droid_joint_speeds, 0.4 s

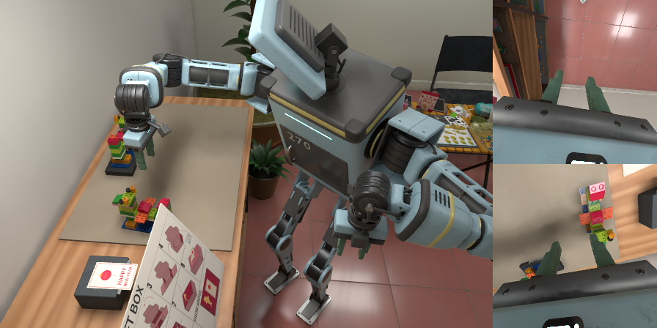R joints 121 47 -81 91 96 -105 102, 525 -286 238, 1 0 -100, 83 55 0, 50. L joints 122 71 -81 134 105 -101 98, 340 301 203, 0 0 -100, -56 83 0, 40. Torso joints 443. Base. Camera 885 479 963, -52 -52 -68, -71 70 1

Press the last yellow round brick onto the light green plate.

[-0.01, 0.00, 0.00, -0.01, -0.01, 0.01, -0.01, 0.54, 0.00, 0.00, 0.00, 0.00, 0.00, 0.00, 0.00, 0.64, 0.000, 0.000, 0.000, 0.000]
